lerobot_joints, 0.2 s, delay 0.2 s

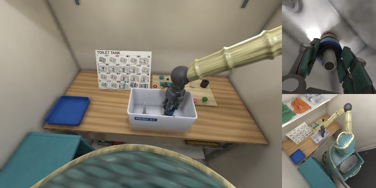R joints 128 24 44 128 106 49 45, 544 -46 147, 0 0 -100, 63 -77 0, 47. Torso joints 678. Base. Camera 126 20 704, 63 17 -75, 26 -97 0
{"j1.pos": 128.1, "j2.pos": 23.8, "j3.pos": 44.1, "j4.pos": 127.9, "j5.pos": 105.6, "j6.pos": 49.0, "j7.pos": 44.6, "grip.pos": 42, "t1.pos": 678.4, "forward.pos": 0.0, "left.pos": 0.0, "turn_left.pos": 0.0}

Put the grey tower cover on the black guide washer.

{"j1.pos": 129.2, "j2.pos": 24.4, "j3.pos": 44.8, "j4.pos": 128.1, "j5.pos": 107.0, "j6.pos": 50.0, "j7.pos": 43.7, "grip.pos": 48, "t1.pos": 678.6, "forward.pos": 0.1, "left.pos": 0.0, "turn_left.pos": 0.0}
